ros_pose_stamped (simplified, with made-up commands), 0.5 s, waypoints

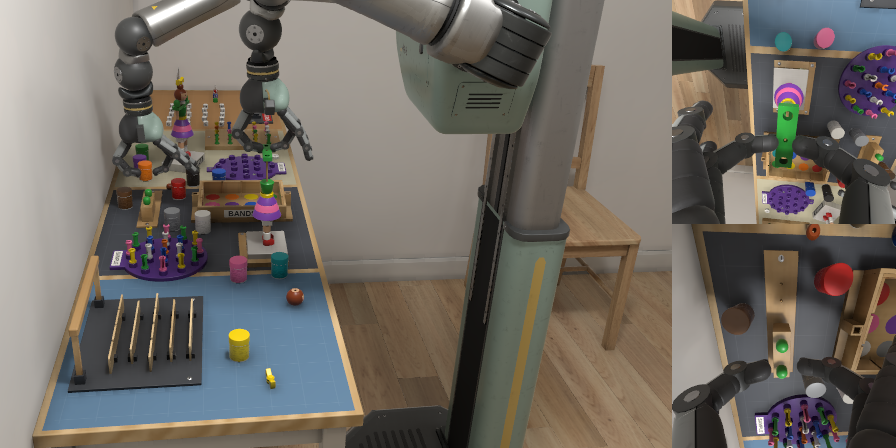R 630 -302 89, -5 0 -100, -99 -9 5, 23, tips 0 -21 129, 23 103 129, 0 20 131, -23 102 129. L 381 -100 220, -6 -1 -100, 100 -3 -6, 12, tips 0 17 129, 23 -78 145, 0 -13 131, -23 -80 145. Base. Camera 479 1218 723, -16 -88 -44, -99 16 5
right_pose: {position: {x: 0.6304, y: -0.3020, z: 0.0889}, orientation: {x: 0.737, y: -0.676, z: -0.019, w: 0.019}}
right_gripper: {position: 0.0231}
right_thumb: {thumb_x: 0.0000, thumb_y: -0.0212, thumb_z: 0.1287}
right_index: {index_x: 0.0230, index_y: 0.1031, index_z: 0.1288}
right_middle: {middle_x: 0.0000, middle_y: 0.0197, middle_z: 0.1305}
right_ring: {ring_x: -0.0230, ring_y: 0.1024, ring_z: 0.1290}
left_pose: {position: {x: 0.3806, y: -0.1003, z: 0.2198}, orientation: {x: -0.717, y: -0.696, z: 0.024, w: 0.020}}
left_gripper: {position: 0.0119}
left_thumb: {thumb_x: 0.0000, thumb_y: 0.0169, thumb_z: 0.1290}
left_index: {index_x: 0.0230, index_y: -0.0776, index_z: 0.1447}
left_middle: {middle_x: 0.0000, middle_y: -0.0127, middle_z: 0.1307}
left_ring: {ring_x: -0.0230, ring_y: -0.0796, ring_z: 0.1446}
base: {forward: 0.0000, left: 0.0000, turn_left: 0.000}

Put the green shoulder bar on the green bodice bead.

right_pose: {position: {x: 0.6303, y: -0.3018, z: 0.0891}, orientation: {x: 0.739, y: -0.673, z: -0.018, w: 0.019}}
right_gripper: {position: 0.0238}
right_thumb: {thumb_x: 0.0000, thumb_y: -0.0210, thumb_z: 0.1282}
right_index: {index_x: 0.0230, index_y: 0.1025, index_z: 0.1282}
right_middle: {middle_x: 0.0000, middle_y: 0.0198, middle_z: 0.1305}
right_ring: {ring_x: -0.0230, ring_y: 0.1026, ring_z: 0.1288}
left_pose: {position: {x: 0.3799, y: -0.1013, z: 0.2003}, orientation: {x: -0.718, y: -0.695, z: 0.022, w: 0.025}}
left_gripper: {position: 0.0000}
left_thumb: {thumb_x: 0.0000, thumb_y: 0.0133, thumb_z: 0.1273}
left_index: {index_x: 0.0230, index_y: -0.0777, index_z: 0.1447}
left_middle: {middle_x: 0.0000, middle_y: -0.0057, middle_z: 0.1267}
left_ring: {ring_x: -0.0230, ring_y: -0.0782, ring_z: 0.1444}
